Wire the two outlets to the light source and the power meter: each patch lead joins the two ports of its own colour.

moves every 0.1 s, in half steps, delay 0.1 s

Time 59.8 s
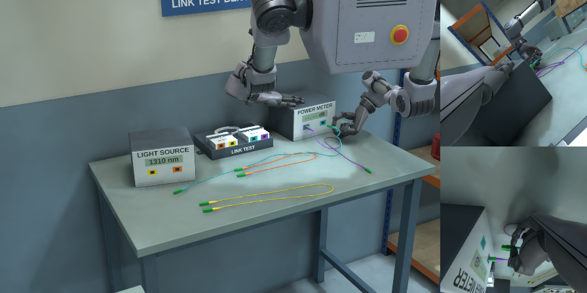C524 R597685708401512499512596474000t515537608i522555609m505545562r488544555l472540551e644636632 L551680722538592510410540479032t555396575i531355594m505344599r480353595l456377585e526617642

Lt498499500i499509510m500510511r501509509l500501501
R498504502500500502500 Lt497499500m500511511r501509509
R491512513502502504500 Lt498499500i499509510m500511512l500501501
R486512525504502504500 Lt501501500i499510511r501509510l500502502
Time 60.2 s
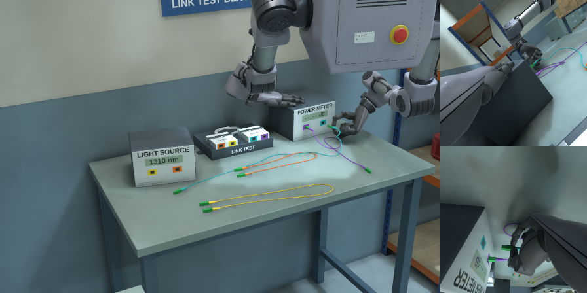C524 R597686708401512499512596474000t515537608i522555609m505545562r488544555l472540551e643636633 L551680722539592510411540480031t554396575i531355595m505345599r480354596l456378585e526617642

R484510529504504504500 Lt504502500m500512512
R484504527 Lm500512512
R487502519 Li499511511m500512512r501509510
R491504511 Lt502501500m500512512
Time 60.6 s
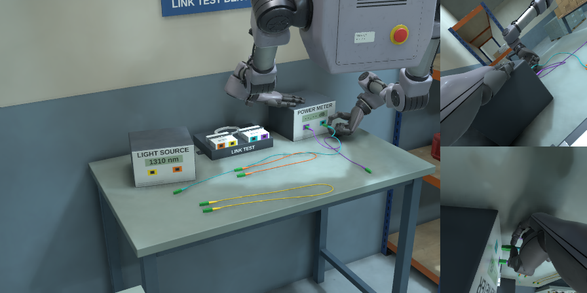C524 R593687715400509501508597476000t515537608i522555609m505546562r488544555l472540551e641633639 L551680722539592511411540480031t555396574i530355596m505345600r480355597l456379586e525617642

R494504508t503514492i499488492 Li499510510m500512513
R496502504 Li499511511m500513513r501509509l501500500
R496502502500500502500t505516491i499486490 Lt503501500r501510509
R498502498t505518489i499483487 Lt501500500m500512512r501509509
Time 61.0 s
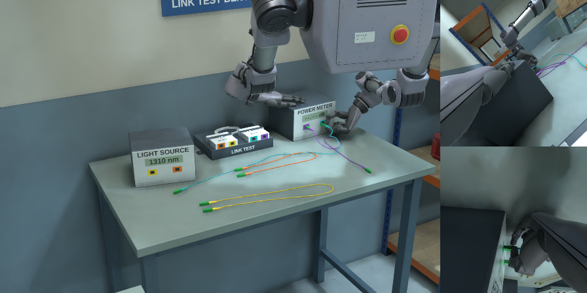C524 R592687717400509502509597476000t514538608i522555610m505545562r488544555l472540551e639632642 L551680722539591511411541480031t555397574i530356596m505346601r480355597l456379586e525617642

Rt506521487i499481485 Lm500513513l500499500
Rt506523485i498479483 Lt502500500
Rt506521487i499481485 Li498511511
R500502496500500500500t505517490i499485488
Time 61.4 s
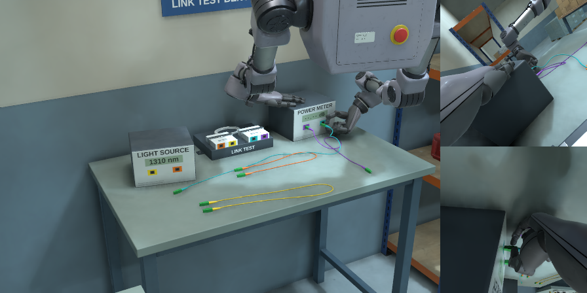C524 R592687717400509501508597476000t514538608i522555610m505545562r488544555l472540551e639631643 L551680722539591511411541480031t556396574i530356596m505346601r480355597l456378585e525617642

R502502494t505514493i499487491 Lt502501500i498512512
R504502492t504512494i499489493 Lt501500500m500514513r501509509
R507502486t504510495i499490494
R509502481t503506497i499494496 Lt499500500
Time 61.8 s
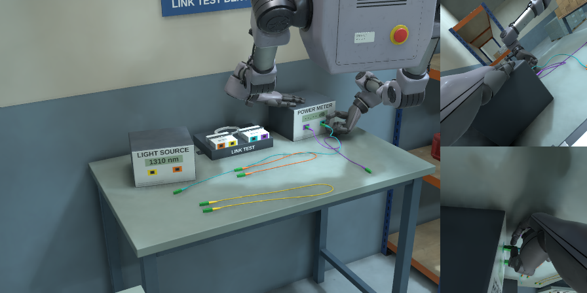C524 R592687717400509502508597476000t514538608i522555610m505546562r488544555l472540551e639632642 L551680722539591511411541480031t557397574i530356596m505346601r480355597l456378586e525617642

R511502477t503503498i500497497 Lt501500500m500514513
R512502475m500499501r500499501 Lt500499500i498513512
R509502479i500497498m500499502r500499502l500499501
Rm500499502r500499502 Lm500514514
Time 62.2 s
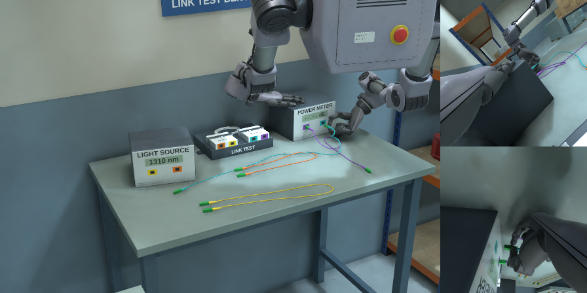C524 R594687713400509502509597476000t516537608i522555609m505545562r488543555l472540551e641634638 L552680722539591511411541480030t558397574i530356596m505346601r480356598l456378586e525617642

Ri500497498 Lt498500500
Rt501503499i500498498m500500501l500500501
Rm500500502r500499501
R503502488l500500501 Li498513512m500515514r501508508
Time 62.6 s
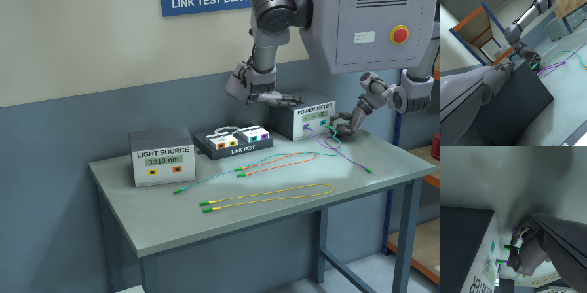C524 R595687712400509502508597476000t516537608i522555609m505544564r488542557l472539552e642634637 L552680722539591511411541480030t555396574i530357596m505346602r480356598l456378586e525617642

R509500477i500497499
R518496463510492497500t501502499i500498499 Lt500499500i498513513
R527488452529478492500
R527484448541468488500t501503499i500497499r500500501
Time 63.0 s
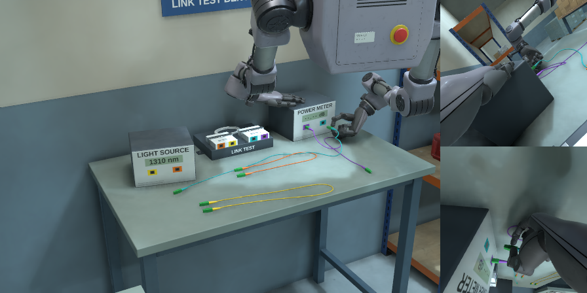C524 R597687709401510500510597479000t516537608i522556609m505544566r488542558l472540553e644636632 L552680722540591511411541480030t556396574i530357597m505346602r480356598l456378586e525617642

R525482451547464485500t500503499l500499501 Lr501508507
R519482459547462485500t500504498i499496498 Lt501501500
R516484461549462485500t500503499i500497498m500500499r500500499l500500499 Lr501507507
R518488463549462485500l500501499 Lt500500501r501509509
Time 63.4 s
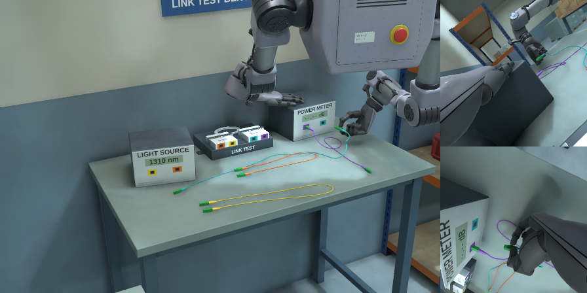C524 R602683698405524480521596517000t516537608i522556610m505544566r488542559l473539554e646639620 L552680722540591511411541480029t556396574i530357597m505346602r480356598l456378586e525617642

R516490463547462487500m500500501
R516494463549462485500r500500501l500500501 Lr501508508
R516500461549464485500 Lm500515513r501508508
R517504459549462485500
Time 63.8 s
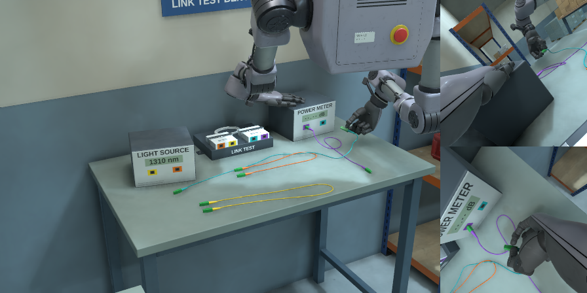C524 R606681691417545467521580557000t516537608i522555610m505544566r488541558l472540553e646640609 L552680722540591511411541480030t556396575i530357597m505347602r480356598l456378586e525617642

R516506463549462485500
R516512463549462485500 Lm500515514
R517518459549462485500 Lm500516514
R517522459547464485500t501504498i500496498m500500499r500500499
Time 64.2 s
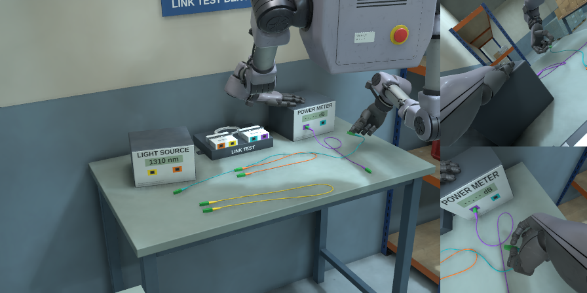C524 R611684682436569468505546589000t516537608i522555610m505544567r488542559l472539554e646640591 L552680722540591511411541480030t555396575i530357597m505347602r480356598l456378586e525617642

R519526457549464485500t501505498m500500498l500500499 Lr501508509
R517528459543468487500t501505497i500495497m500500497r500501498l500501498 Lm500515514
R514530467531476492500t501506497r500501498 Lr501507508
R509526479518486495500t501507497i500494497m500501498 Lr501507507
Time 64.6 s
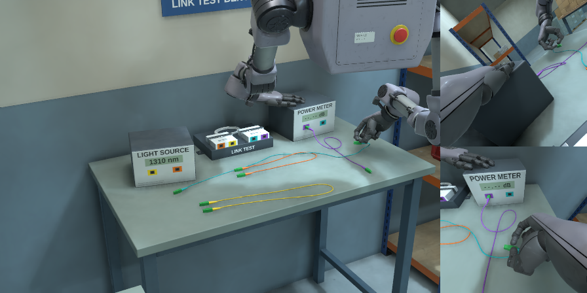C524 R615689675450584478487518598000t516537608i522555610m505544565r488542558l472540552e648637581 L552680722540591511411541480029t555396575i530357597m505347602r480356598l456378586e525617642

R505520486t501506497l500500499 Lm500516515r501508508
R501514490i500495497 Li498514512
Rt500503498i500497498 Lr501507507l500500499
Rm500499502r500500501l500499501
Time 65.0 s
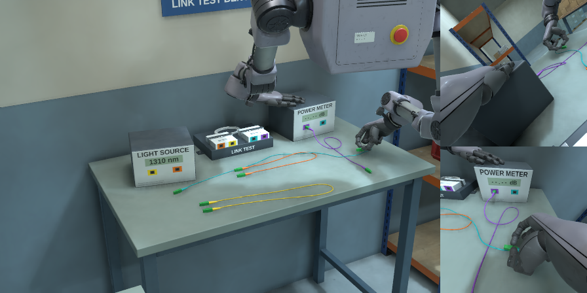C524 R616693673453586482481510598000t516537608i522556610m505545563r488542557l472540551e650636578 L552680722539591511411541480030t555396575i530357597m505347602r480356598l456378586e525617642

Rm500499503r500499502l500499502
Rt500503499 Li498515513
Rm500500502l500500502
hold
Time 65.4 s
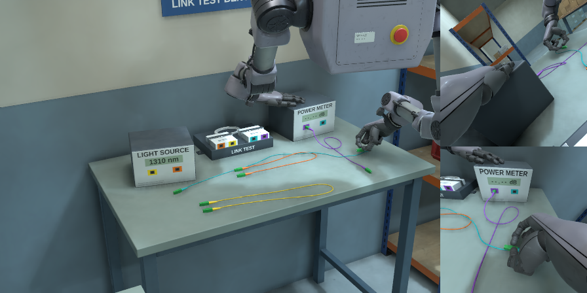C524 R617694673453586482481510598000t515537608i522555610m505544566r488542558l473539553e650636578 L552680722540591511411541480029t555396575i530357597m505347602r480356598l456378585e525617642

R498500496 Li498515514r501506506
hold
R498502496
Li498514513
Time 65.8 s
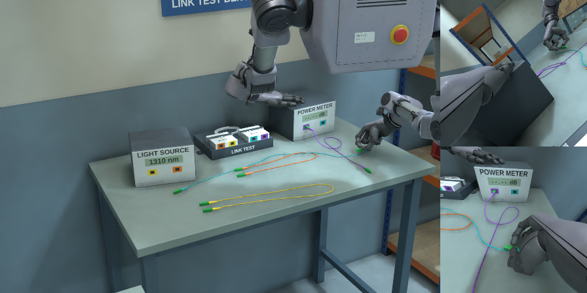C524 R616693673453586482481510598000t515537608i522555609m505544567r488542558l473539554e650636578 L552680722540591511411541480029t555396575i530357597m505347602r480356598l456378585e525617642

Lm500515515
hold
R496502502
R491502511 Lm500514514r501506506
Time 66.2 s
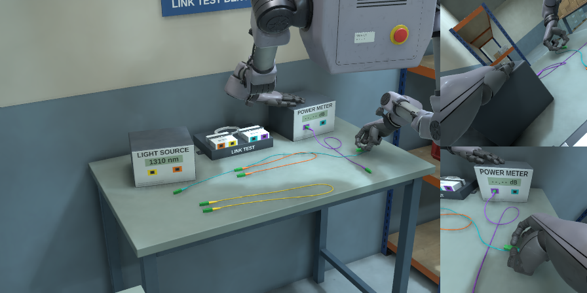C524 R616694673453586482481510598000t515537608i522555609m505544567r488542558l473539554e650636578 L552680722540591511411541480030t555396575i530357597m505346602r480356598l456378585e525617642

R487504517
R487506517 Lm500515514r501505506
R489508515 Li498514514m500516515
R491510511
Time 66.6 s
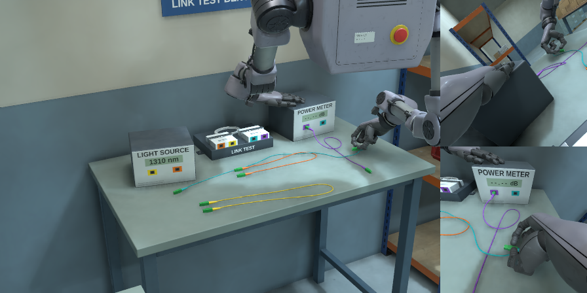C524 R613694677453586482481510598000t515537608i522555609m505544567r488542558l473539554e646638581 L551680722539591511411541480030t555396575i530357597m505346602r480355598l456378585e525617642

R496512508 Lm500514513r501505505
R498512504 Li498513513r501506506
R500508500 Li498514514r501505505
Lm500516514
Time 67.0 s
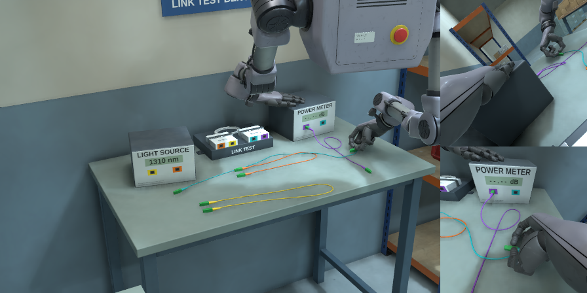C524 R612696680453586482481510598000t515537608i522555609m505544567r488542558l473539554e645638584 L551680722539591511411541480030t555396575i530356597m505346601r480355597l456378585e525617642

Li498516515
R500502494 Li498517515
Lm500516515
Li498515513r501505505
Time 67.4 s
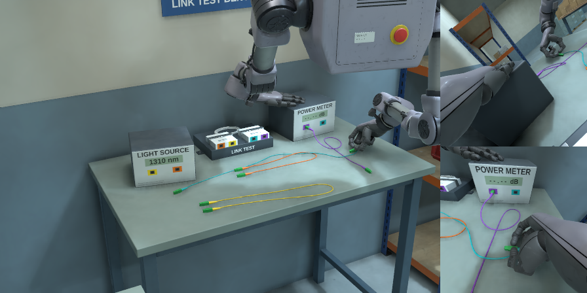C524 R612697680453586482481510598000t515537608i522555609m505544567r488542558l473539554e644638585 L552680722540591511411541480029t555396575i530357597m505347602r480356598l456378585e525617642

Li498513512
R502502494 Li498514512
hold
Li498514513
Li498515513
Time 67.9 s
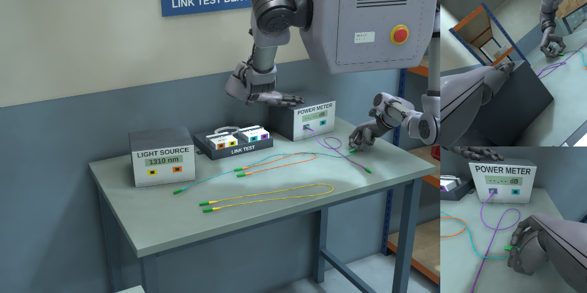C524 R612697680453586482481510598000t515537608i522555609m505544567r488542558l473539554e645638584 L552680722539591511411541480030t555396575i530357596m505346601r480356597l456378585e525617642

hold
R500502496t501504498 Li498515514r501505506
R500506496i500497498m500500499l500500499 Li498515514
R500508496t501502499i500498499 Lm500517515
R500508494t500500501i500499500m500500501l500500501 Li498515514
R500510494t499499500i500501500m500500501l500500501
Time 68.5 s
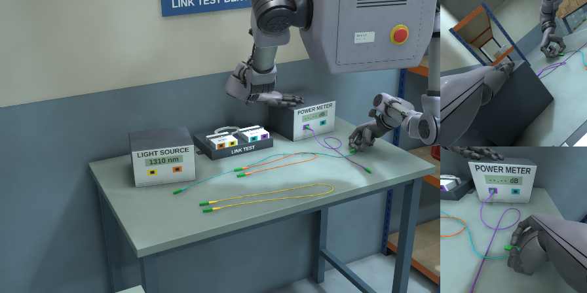C524 R612697680453586482481510598000t515537608i522556609m505544566r488542558l472539553e645638585 L552680722539591511411541480030t555396575i530357597m505346602r480355598l456378585e525617642

R502514494500502500500 Lr501505505
R504514496500506500500t499498500i500501500
R506512496500506500500t500498500i500501500
R506510494500504500500t499496501i500503500
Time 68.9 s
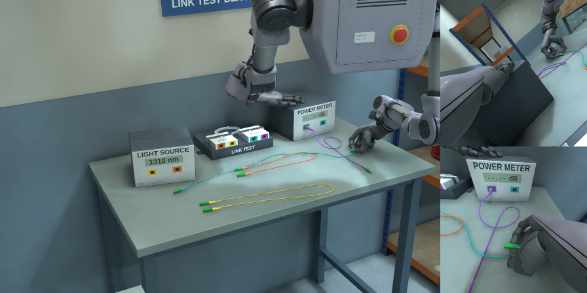C524 R612699680452586483483510598000t516536608i522557610m505544567r488542558l473539554e645638584 L552680722540591511411541480029t555396575i530357597m505347602r480356598l456378585e525617642

R504508494t498496501i500504499 Lm500516515
Ri500502500
Rt497496502m500499503r500499504l500499502
Rm500499505r500499507l500499504
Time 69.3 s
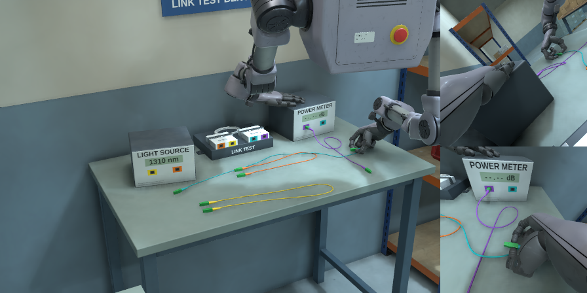C524 R613699680452586485485509598003t517534607i522561609m505544567r488541558l473539554e645638584 L552680722539591511411541480030t555396575i530357597m505346602r480356598l456378585e525617642

R502506492498500500500t497496503m500500505r500499508
Rt496496503m500500503r500500506
Rt496495503r500501505 Lr501504505
Rm500500501r500501504l500499501 Lm500517516
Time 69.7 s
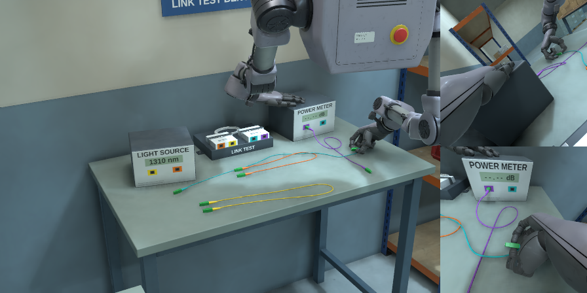C524 R613699680452586484485510598002t516534607i522560610m505544572r489539566l473538558e645638584 L552680722539591511411541480030t555396575i530357597m505346602r480356598l456378585e525617642

Rm500500501
Rt497494504m500500501r500501502 Lr501504504
Rm500500501r500501501l500500501 Li498515515r501505505
Lr501504504
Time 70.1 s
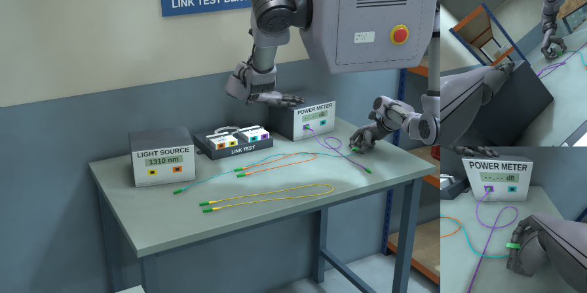C524 R613699680452586484485510598003t515534607i522560610m505543573r489540568l473537559e644638584 L552680722539591511411541480030t555396575i530357597m505346602r480355598l456378585e525617642

R500508492t497493504r500501500
R498506492t499499502i500497500r500500499 Li498514514m500517515
Rt500503501i500495500r500500498 Li498515514
Rt500504501i499495500 Li498514514
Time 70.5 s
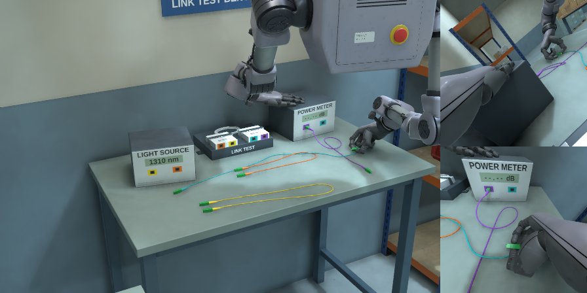C524 R613699680452586484485510598003t515533608i522560610m505543574r489540568l473538560e644638584 L551680722540591511411541480030t555396575i530356597m505346602r480355598l456378585e525617642

Ri500499500 Li498515514
Rt500502499i500497498r500500499l500500499 Li498514513
Rt501506497i500493495m500500497r500500497l500500498 Li498514513
Rt501509496i499489494l500500497 Li498513512
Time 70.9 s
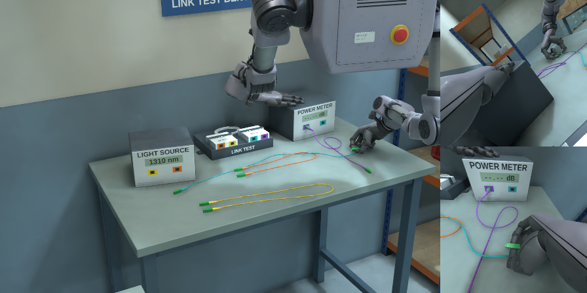C524 R613699680452586484485510598000t516535608i522557610m505543574r489540567l473538560e644638584 L552680722540591511411541480030t555396575i530357597m505347602r480356598l456378585e525617642

Ri499491495m500500497r500500497
Rm500500497r500500497l500500498
Rt501509497m500500497r500500497l500500498 Li498514513
Rm500500497r500500497l500500498
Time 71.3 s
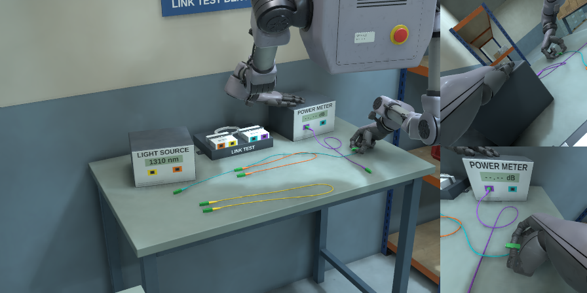C524 R613699680452586484485510598000t516536607i522554609m505544570r489541563l473538556e644638584 L552680722540591511411541480030t555396575i530357597m505347602r480355597l456378585e525617642

Rm500500497r500500497l500500498 Li498515513
hold
Rm500500497r500501497l500501498
hold
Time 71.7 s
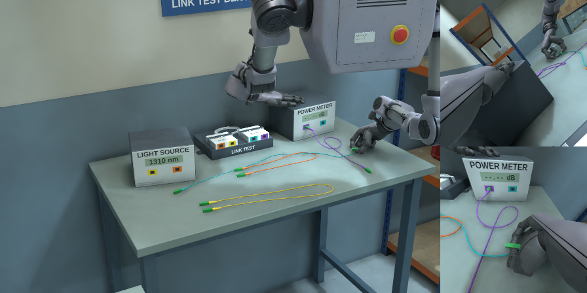C524 R613699680452586484485510598000t516536607i522554609m505544566r488541560l473538554e644638584 L552680722540591511411541480029t555396575i530357597m505347602r480355598l456378585e525617642

hold
R498494496t501511495i499489493m500501499r500501498l500501499 Li498515513
R498482496498500502500t503519490i499482487
R496466502486508505500t504524485i498478482l500501499
R495458510471516510500t505524485i498478482l500501499 Li498516514
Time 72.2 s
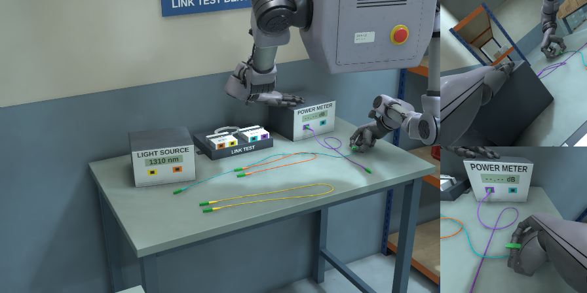C524 R613697680451586484485510598000t515537607i521554608m505544564r488543557l472539552e644638584 L552680722540591511411541480029t555396575i530357597m505347602r480355598l456378585e525617642

R489466519457524513500t506523486m500500499
R487480523447530517500t508521488
R484490527443530517500
R489492523443530517500 Li498516515
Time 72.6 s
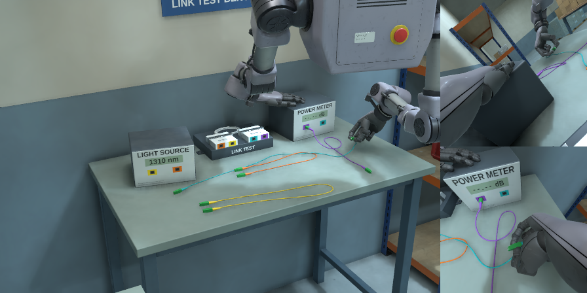C524 R610690684439573469499538592000t511540605i521553608m505545563r488543556l472540551e644640594 L552680722540591511411541480029t555396575i530357597m505347602r480355598l456378585e525617642

R487492521443532517500
R489494519445530517500
R487496521445530519500 Li498515514
R489496521445532517500 Li498515514
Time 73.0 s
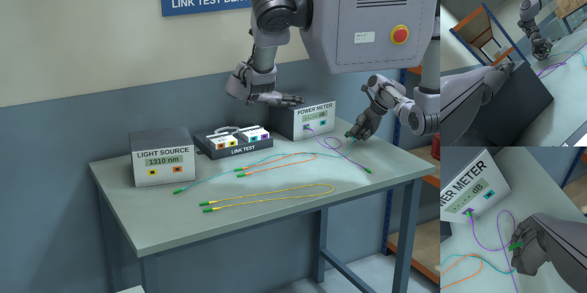C524 R606687689423548459511574567000t511540605i521553608m505545563r488543556l472540551e646640609 L552680722540591511411541480030t555396575i530357597m505347602r480355598l456378585e525617642

R489496519443532517500 Li498515514
R487496519443530517500 Li498515514m500517516
R487496521445530517500 Li498515514r501503504
R485498523445532517500 Li498515514
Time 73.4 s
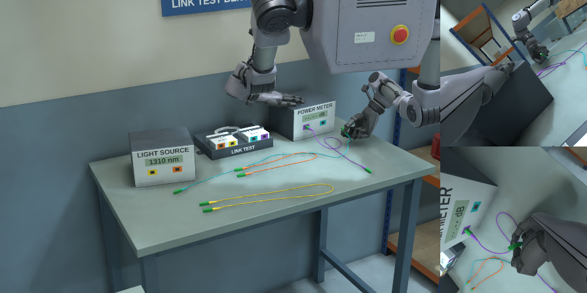C524 R603685694409520464511596527000t511540605i521553608m505545563r488543556l472540551e648638622 L552680722540591511411541480030t555396575i530357597m505347602r480355598l456378585e525617642

R484500525445532517500
R482500527447528517500 Lm500517515
R482504529455524513500
R482506531467518510500 Li498516514
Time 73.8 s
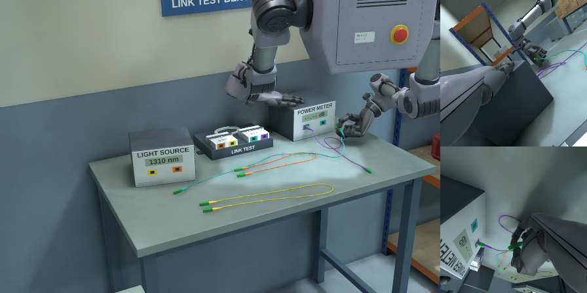C524 R599683701402496483499599484000t511540605i521553608m505545563r488543556l472540551e648635633 L551680722539591511411541480030t555396575i530357597m505346602r480355597l456378585e525617642

R482510527482510505500 Lm500517516
R487510519
R494508508
Lr501504503
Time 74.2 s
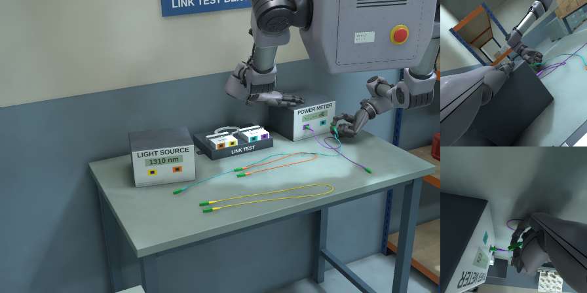C524 R595684708401489493492595469000t511540605i521553608m505545563r488543556l472540551e645632642 L552680722540591511411541480030t555396575i530357597m505346602r480355598l456378585e525617642

Lm500517515
Lr501503503
R502502494t508519489i498480484r500500499 Lr501504504
R507498482t508515493i499483488 Lm500517515
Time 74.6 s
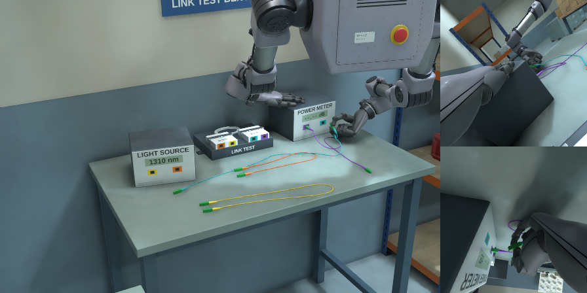C524 R595685709401490493493595469000t511540605i521553608m505545563r488543556l472540551e645631643 L552680722540591511411541480029t555396575i530357597m505347602r480356597l456378585e525617642

R514494469502498498500t507512495i499485490
R525490451519490491500t507511496i499487491 Li498515514r501504505
R534484440537482484500t506510496i499488491 Li498515514
R536482438547476481500t506509496i499489492 Li498515514
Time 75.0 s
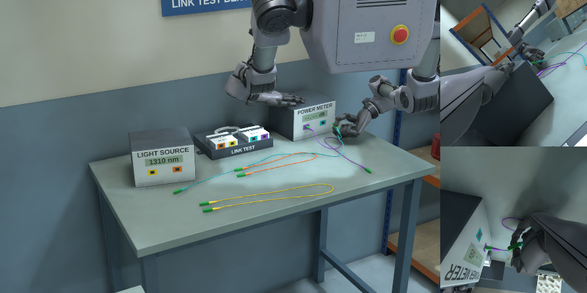C524 R598683703401494489497597475000t511540606i521553609m505545563r488543555l472540551e648635634 L552680722540591511411541480029t555396575i530357597m505347602r480356597l456378585e525617642

R534482444553472479500i499490493 Lr501503504
R529484452553470479500t505508497
R527488452553470479500
R525492455553472479500t504507497i499490493 Lr501503503
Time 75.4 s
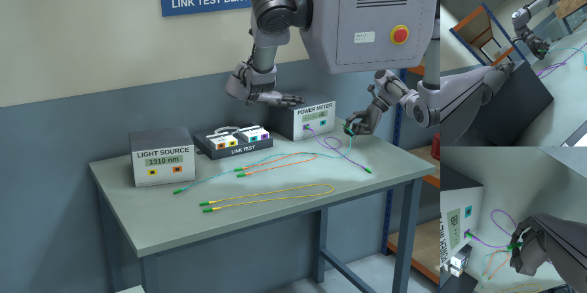C524 R606680691406518471514598515000t512539606i521554610m505545563r488543555l472540551e653639617 L552680722540591511411541480030t555396575i530357597m505347602r480355598l456378585e525617642

R527498454553472479500 Lr501502502
R525502455551472479500i499491494 Lr501503503
R525506455553472479500
R525512453553472479500
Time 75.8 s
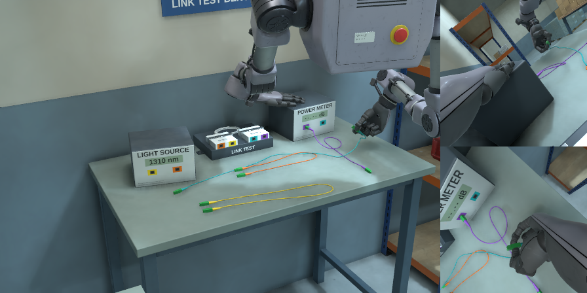C524 R612680682418546465521580556000t512538606i521554610m505545563r488543555l472540551e653640601 L552680722540591511411541480030t555396575i530357597m505347602r480355597l456378585e525617642

R525516453551472479500 Lm500517516
R525520453554472477500
R527526452554472477500
R527536450551474479500
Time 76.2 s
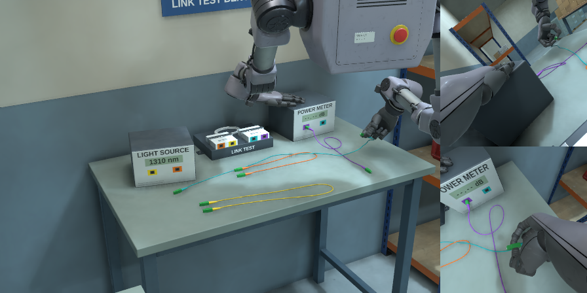C524 R618684673435571473516547587000t512538606i521554610m505545563r488543555l472540551e652637581 L552680722540591510411541480030t555396575i530357597m505346602r480355597l456378585e525617642

R527542450549474481500
R521542459537482486500
R514536475521490491500
R505526486
